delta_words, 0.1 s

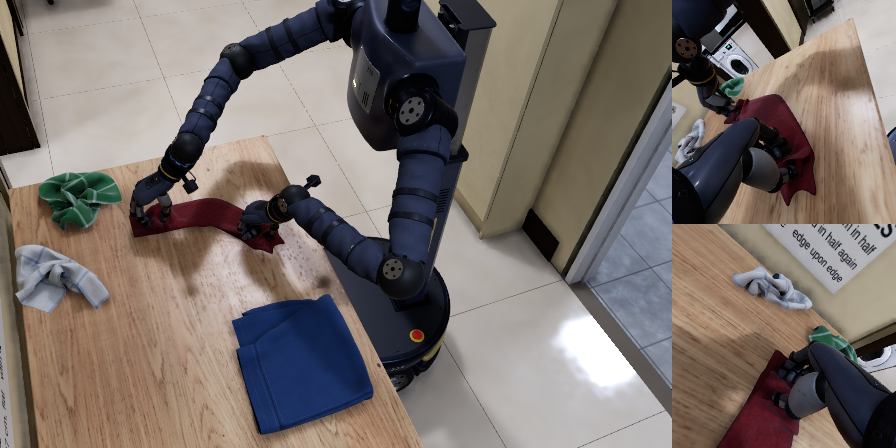R -375 1228 1099, 0 100 0, -92 0 -38, 22, tips 15 29 124, 21 64 126, 3 67 126, -13 69 123, -29 71 110. L -103 1228 1070, 0 100 0, 82 0 -57, 20, tips 15 -31 125, 21 -65 126, 4 -67 126, -13 -69 123, -29 -69 110. Base. Camera 2046, 5 74 67, 100 -6 0

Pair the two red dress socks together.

R left 3 down 1 open 33t500480500i500518498m502514499r501507499l501507499 L right 1 down 1 near 1 tipaway 0 open 29t500515499i499483498m500486499r501494499l501492499 B500500500
